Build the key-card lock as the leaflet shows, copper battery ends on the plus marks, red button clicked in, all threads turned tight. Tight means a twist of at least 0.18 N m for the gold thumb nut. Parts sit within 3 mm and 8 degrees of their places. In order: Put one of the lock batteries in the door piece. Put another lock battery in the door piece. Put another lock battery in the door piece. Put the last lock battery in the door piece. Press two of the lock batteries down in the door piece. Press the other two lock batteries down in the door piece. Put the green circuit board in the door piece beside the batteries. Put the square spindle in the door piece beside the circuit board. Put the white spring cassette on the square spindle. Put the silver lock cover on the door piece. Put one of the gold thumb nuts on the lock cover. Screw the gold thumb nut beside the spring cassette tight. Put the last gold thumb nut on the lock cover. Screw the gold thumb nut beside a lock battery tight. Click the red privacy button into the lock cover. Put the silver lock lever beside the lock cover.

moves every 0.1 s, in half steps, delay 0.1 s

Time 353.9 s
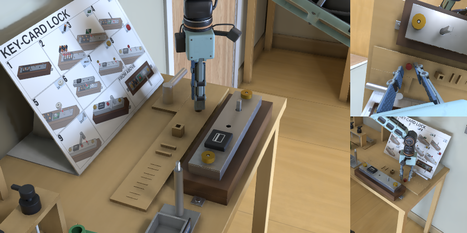C535 R508656498499600501512501401036e520545421

R500512500
hold
hold
R500500500500502500476
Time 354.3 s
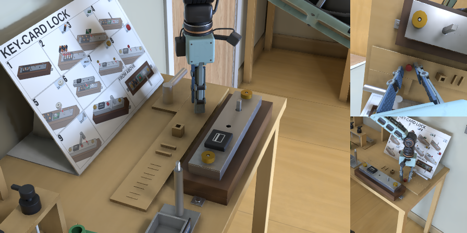C535 R508657498499600501512501401036e520546421

hold
hold
hold
hold
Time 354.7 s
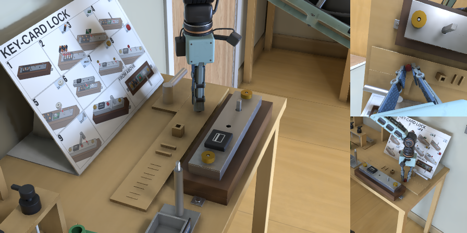C535 R508657498500600501511501401020e520546421

hold
hold
hold
R501482498
R502464494
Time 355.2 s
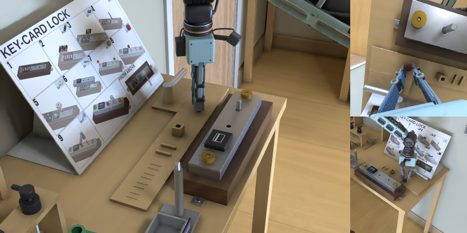C535 R508656498500600501511501401019e520545421

R508456481
R515458461
R523464439
R531468422e507446434
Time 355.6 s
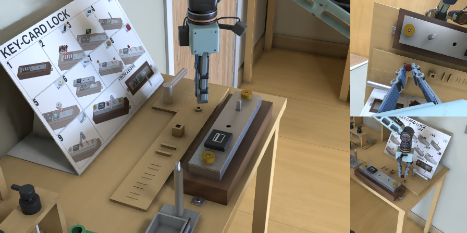C535 R511647490499600501511501401019e522535413

R536466409
R537464402
R536466409497500498500
R531474422
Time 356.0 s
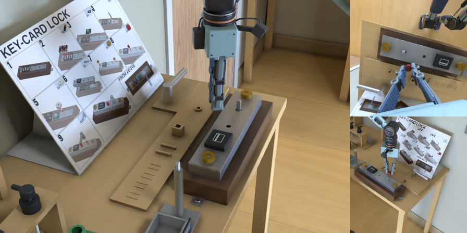C535 R519639470499600501511501401019e527521396

R521494445
R515510461
R509518482
R501518496
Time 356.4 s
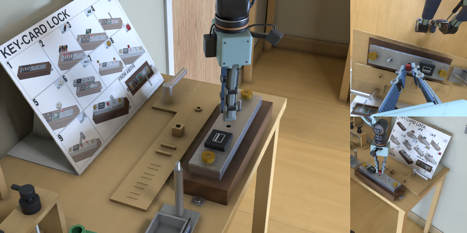C535 R523640461500600500511500401019e530517391

hold
hold
R500500500
hold
hold
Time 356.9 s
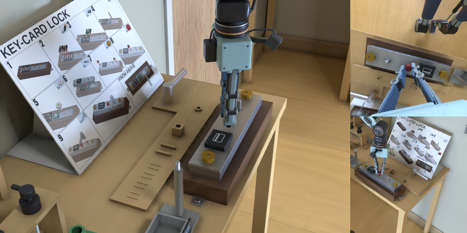C535 R523642461500600500511500401019e529518392

R502504501
R502508501
R500510500
R500508500
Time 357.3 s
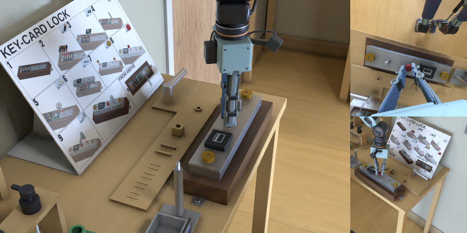C535 R523643461500600500511500401019e528519392

R500508500
R500508500
hold
hold
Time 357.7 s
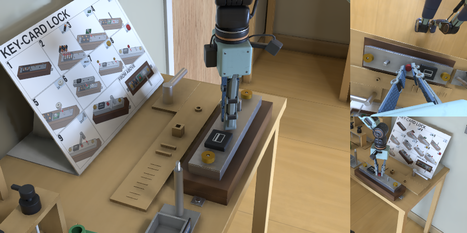C535 R523644461500600500511500401019e528519393

R500500500
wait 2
R500508500
R500516500
R500522500
R500526500
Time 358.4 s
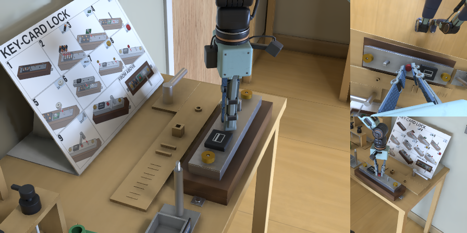C535 R523645461500600500511500401019e528519393

hold
hold
hold
hold
R500510500
